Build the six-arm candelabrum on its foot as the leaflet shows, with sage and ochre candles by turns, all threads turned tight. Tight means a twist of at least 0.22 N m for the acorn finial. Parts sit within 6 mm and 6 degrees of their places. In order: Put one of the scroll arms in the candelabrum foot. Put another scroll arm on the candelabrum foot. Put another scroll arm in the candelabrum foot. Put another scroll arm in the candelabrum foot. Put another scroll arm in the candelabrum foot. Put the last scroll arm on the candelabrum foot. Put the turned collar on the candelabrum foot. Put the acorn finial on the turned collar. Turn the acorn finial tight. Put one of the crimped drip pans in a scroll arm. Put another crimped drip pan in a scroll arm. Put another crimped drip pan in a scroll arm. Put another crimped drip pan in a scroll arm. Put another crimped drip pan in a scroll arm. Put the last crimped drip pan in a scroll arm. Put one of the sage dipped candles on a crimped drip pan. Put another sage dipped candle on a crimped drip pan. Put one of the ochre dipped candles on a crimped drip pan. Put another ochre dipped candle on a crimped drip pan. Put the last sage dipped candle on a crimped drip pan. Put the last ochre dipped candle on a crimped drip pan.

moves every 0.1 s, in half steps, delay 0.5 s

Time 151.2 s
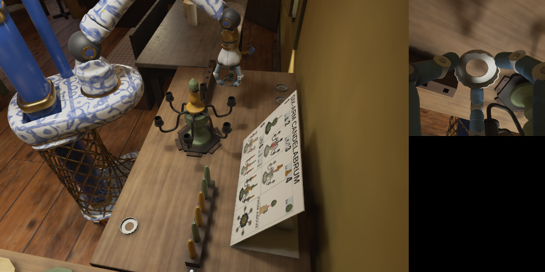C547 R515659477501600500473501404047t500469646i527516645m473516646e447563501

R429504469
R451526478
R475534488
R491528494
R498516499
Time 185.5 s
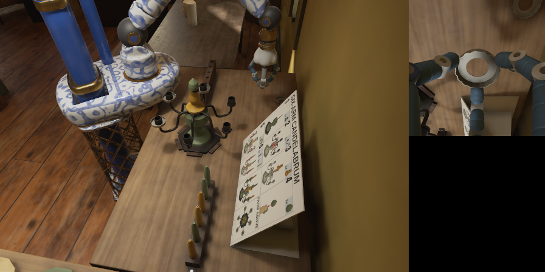C547 R548659471501600500576499435047t500469646i528516646m474516646e487557506

R427480419e475482471
R435492426
R454506449
R473516470
R488516487
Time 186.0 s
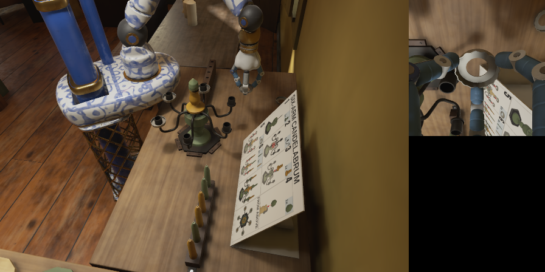C547 R528649450501600501576500435047t500469646i528516646m474516646e476546496

R496508494
hold
hold
hold
R503502519499500502500t500510497m514493495
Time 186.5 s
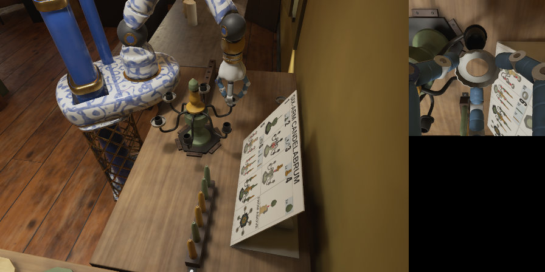C547 R515650436500600501576500435047t500469646i527517646m473515646e472544490

R505506535
R506506539498500504500
R505506530
R503506519
R501508507
R499512502
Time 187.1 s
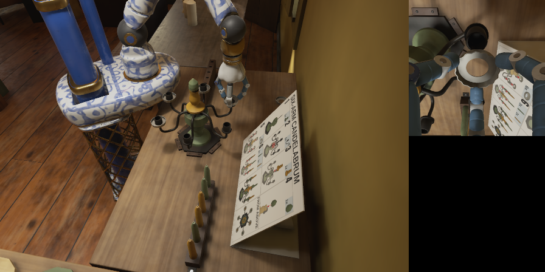C547 R515650437500600500576500435047t500469646i527517646m473516646e473544490

R498514499
R500510500
R500504500
hold
hold
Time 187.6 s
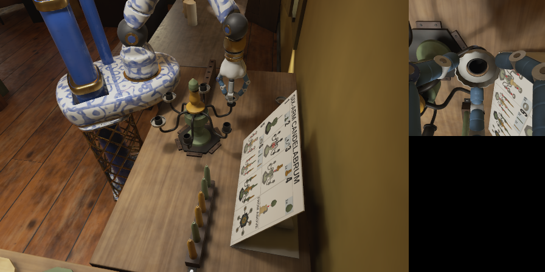C547 R516652443498600499576501435047t500469646i527517646m473516646e473544493

R500508500
R500518500
R500522500
R498520499
R498512499
hold
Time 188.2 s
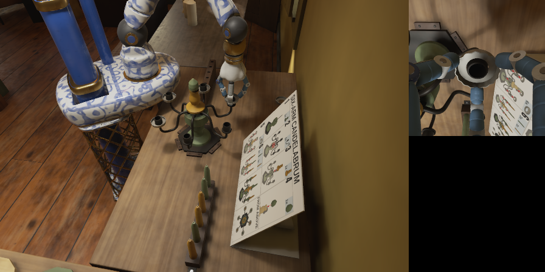C547 R516655443498600500576501435047t500469646i527517646m473516646e474545493

hold
Rt500505499i493496498m507496498
Rt500499500i499500500m501500500
Ri501500500m499500500
Rt500498500i501501500m499501500
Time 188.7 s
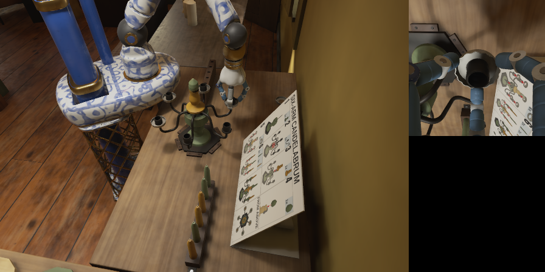C547 R516659443498600500576501435047t500469646i527517646m473516646e476546492

Rt500498500i502501500m498501500
Rt500497500i502501500m498501500
Rt500492500i507504500m492504500
Ri506503500
Rt500494500
Ri503501500
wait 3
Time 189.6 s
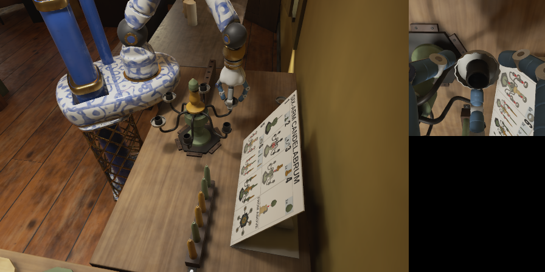C547 R516659443498600500576501435060t500462646i532520646m468519646e476546492

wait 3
R500490500
R502474501
R510460506
R524456516
R546470531
R569494548
R585518561
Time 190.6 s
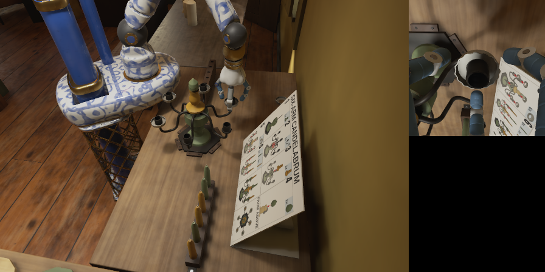C547 R516659443498600500576501435068t500458646i536521646m464521646e476546492

R590534565501500498500
R590546565e555552529
R589552562e558560528
R589556562e555562524
R587558561502500496500e553566519
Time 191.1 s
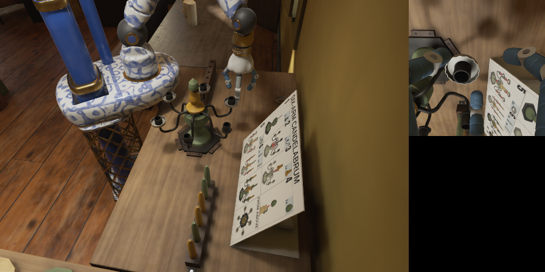C547 R525651449498600500576501435068t500458646i536521646m464521646e476546496

R585562561
R584564560
R578564558
R574562552502500496500
R561554542
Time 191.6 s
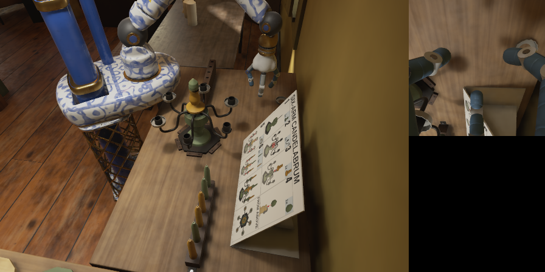C547 R549662465498600499576501435068t500458646i536521646m464521646e490560503

R543540528
R524524516
R510510506
hold
hold
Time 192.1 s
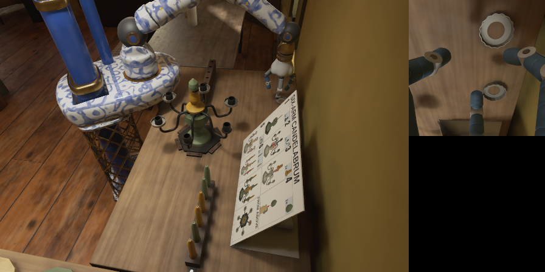C547 R570678480498600500576501435068t500458646i536521646m464521646e503581506

R503518499
R504538500
R502548501
R500542500
R500526500
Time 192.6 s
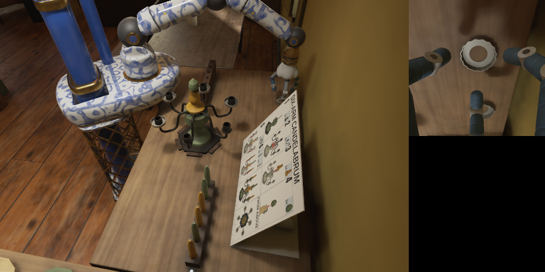C547 R577684485499600500576501435068t500458646i536521646m464521646e506589506

R500510500501500498500
hold
hold
Rt500502500i498499500m502499500
Rt500508500i493496500m507496500
